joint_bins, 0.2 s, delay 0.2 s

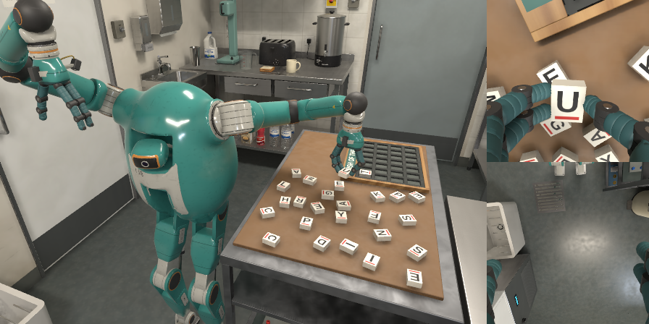R joints 124 43 -60 83 121 -115 -12, 369 -40 388, 0 0 -100, 0 100 0, 126, tips 0 -75 146, 12 74 147, -12 74 147. L joints -66 22 88 117 -94 111 15, -175 574 95, 2 0 -100, 35 94 0, 28, tips 0 23 145, 12 -22 147, -12 -22 147. Torso joints 484. Base. Camera 903 702 679, -80 -38 -47, -42 91 -2

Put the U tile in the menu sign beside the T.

128 128 128 128 128 128 128 255 128 128 128 128 128 128 128 128 128 128 129 130 106 122 127 179 25 128 128 128 128 128 128 128 128 128 128 128 128 128
